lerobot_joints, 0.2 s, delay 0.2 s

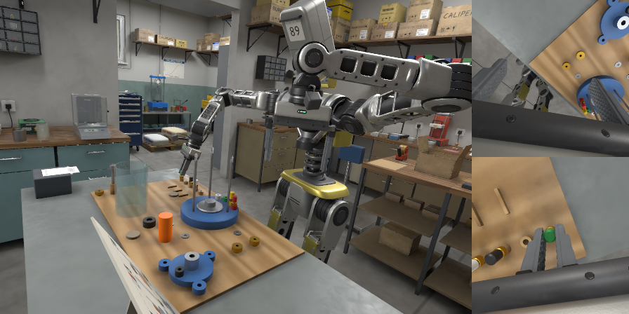R joints 92 68 -120 112 -119 51 -124, 443 -318 901, 34 0 -94, 0 -100 0, 14. L joints 139 66 -127 103 -70 95 -103, 400 350 1152, 0 0 -100, 71 -71 0, 110. Torso joints 479. Base. Camera 793 789 1301, -47 -84 -26, -88 46 9
{"right_j1.pos": 92.2, "right_j2.pos": 67.6, "right_j3.pos": -120.1, "right_j4.pos": 111.7, "right_j5.pos": -118.7, "right_j6.pos": 51.1, "right_j7.pos": -123.7, "right_grip.pos": 13, "left_j1.pos": 139.3, "left_j2.pos": 65.9, "left_j3.pos": -126.8, "left_j4.pos": 103.4, "left_j5.pos": -69.9, "left_j6.pos": 94.9, "left_j7.pos": -103.0, "left_grip.pos": 100, "t1.pos": 479.2, "forward.pos": 0.0, "left.pos": 0.0, "turn_left.pos": 0.0}

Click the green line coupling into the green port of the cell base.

{"right_j1.pos": 95.2, "right_j2.pos": 68.6, "right_j3.pos": -119.7, "right_j4.pos": 113.6, "right_j5.pos": -116.5, "right_j6.pos": 53.6, "right_j7.pos": -124.7, "right_grip.pos": 0, "left_j1.pos": 139.4, "left_j2.pos": 65.9, "left_j3.pos": -126.9, "left_j4.pos": 103.4, "left_j5.pos": -69.9, "left_j6.pos": 94.9, "left_j7.pos": -103.0, "left_grip.pos": 100, "t1.pos": 479.2, "forward.pos": 0.0, "left.pos": -0.1, "turn_left.pos": 0.0}
